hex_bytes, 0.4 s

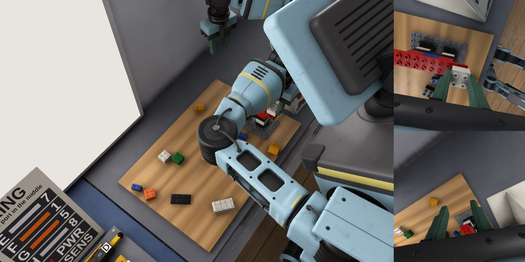R 29 805 877, 0 100 0, 84 0 55, 41. L 201 883 668, 0 100 0, 78 0 -62, 31. Base. Camera 1741, -5 83 55, 100 6 0

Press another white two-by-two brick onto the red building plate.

800800800800800800A0E7FF80081B7E47FB81DFEB800800800
